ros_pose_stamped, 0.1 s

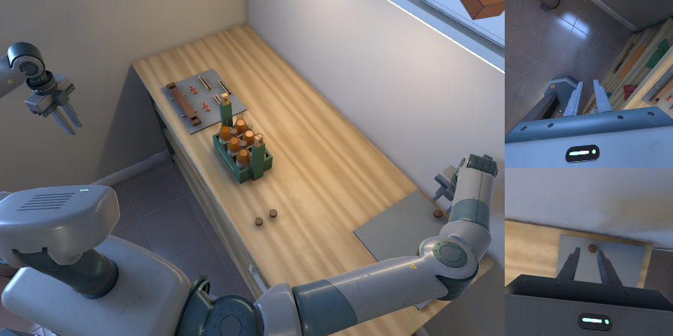R 692 -727 104, 20 -15 -97, -61 -79 0, 42. L 444 480 259, 0 0 -100, 100 0 0, 24. Base. Camera 12 -298 1034, 52 19 -83, 35 -94 0
right_pose: {position: {x: 0.6916, y: -0.7266, z: 0.1043}, orientation: {x: 0.940, y: -0.318, z: 0.118, w: 0.038}}
right_gripper: {position: 0.0422}
left_pose: {position: {x: 0.4436, y: 0.4798, z: 0.2586}, orientation: {x: 0.706, y: 0.708, z: 0.001, w: 0.001}}
left_gripper: {position: 0.0237}
base: {forward: 0.0000, left: 0.0000, turn_left: 0.000}

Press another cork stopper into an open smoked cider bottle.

right_pose: {position: {x: 0.6923, y: -0.7431, z: 0.0758}, orientation: {x: 0.939, y: -0.319, z: 0.122, w: 0.043}}
left_pose: {position: {x: 0.4437, y: 0.4802, z: 0.2584}, orientation: {x: 0.706, y: 0.708, z: 0.000, w: 0.001}}
base: {forward: 0.0000, left: 0.0001, turn_left: 0.000}
